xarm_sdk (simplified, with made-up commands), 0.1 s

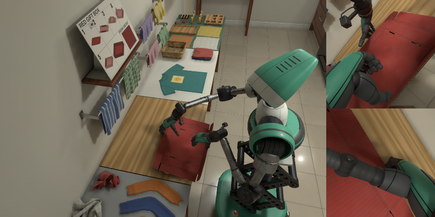R 604 -60 12, -13 -7 -99, 91 39 -15, 66, tips 122 1 31, 23 80 105, 4 84 111, -13 78 106, -32 97 106. L 375 56 83, 5 0 -100, -92 38 -4, 57, tips 15 -10 124, 21 -82 125, 3 -83 125, -13 -83 122, -27 -85 110. Base. Camera 289 1028 1303, 23 -70 -68, -96 -26 -6
right.set_servo_cartesian([604.1, -59.5, 11.7, -171.5, 0.7, 113.3])
right.set_gripper_position(586)
right.move_thumb(121.9, 1.0, 31.4)
right.move_index(23.1, 80.2, 104.9)
right.move_middle(4.4, 84.1, 111.4)
right.move_ring(-13.5, 78.1, 105.6)
right.move_little(-31.7, 97.4, 105.8)
left.set_servo_cartesian([375.2, 55.8, 82.8, -177.4, 0.8, -112.4])
left.set_gripper_position(507)
left.move_thumb(15.0, -10.4, 124.3)
left.move_index(20.8, -82.4, 124.8)
left.move_middle(3.5, -83.0, 125.1)
left.move_ring(-12.8, -83.3, 121.6)
left.move_little(-27.1, -85.4, 109.6)
base.move(0.0, 0.0, 0.0)

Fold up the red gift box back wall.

right.set_servo_cartesian([604.0, -59.5, 11.7, -171.4, 0.7, 113.3])
right.set_gripper_position(581)
right.move_thumb(122.4, 1.0, 31.3)
right.move_index(23.2, 80.6, 104.9)
right.move_middle(4.4, 83.9, 111.4)
right.move_ring(-13.5, 77.9, 105.5)
right.move_little(-31.9, 98.8, 105.1)
left.set_servo_cartesian([394.5, 65.2, 84.8, -178.5, 0.3, -122.0])
left.set_gripper_position(509)
left.move_thumb(14.6, -10.4, 124.4)
left.move_index(20.5, -81.6, 124.9)
